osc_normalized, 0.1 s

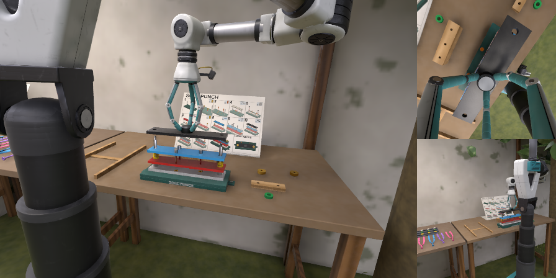R 336 -209 187, 0 0 -100, -97 22 0, 34, tips 0 -24 199, 20 12 199, -20 12 199. Base. Camera -338 -276 351, 96 -1 -29, 0 -100 4

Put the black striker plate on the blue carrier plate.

[0.000, 0.000, -0.013, 0.002, 0.001, -0.013, 0.78, 0.000, 0.000, 0.000, 0.000, 0.000, 0.000, 0.000, 0.000, 0.000, 0.000, 0.000, 0.000]
